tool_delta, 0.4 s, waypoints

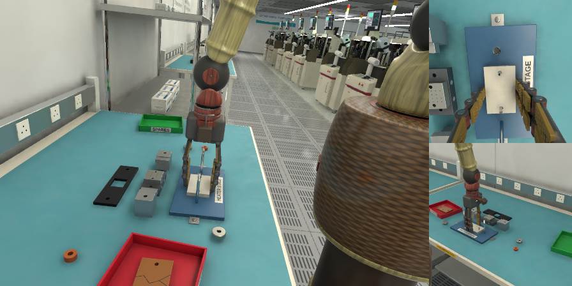R 2 374 638, -1 100 0, 100 1 -2, 56. Camera 1257, 4 38 92, 99 -11 0

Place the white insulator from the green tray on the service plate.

R500500500500500500512
